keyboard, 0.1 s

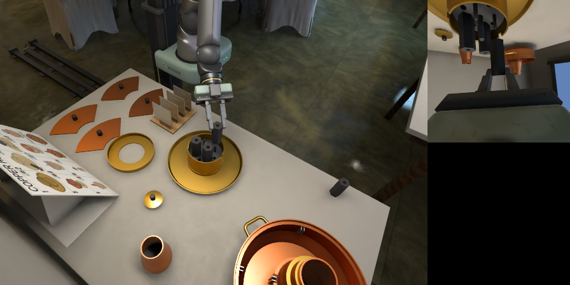R 43 567 502, 16 50 -85, 98 0 18, 29. Base. Camera 1456, 5 79 61, 100 -6 0

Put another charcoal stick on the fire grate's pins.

> f6 x10
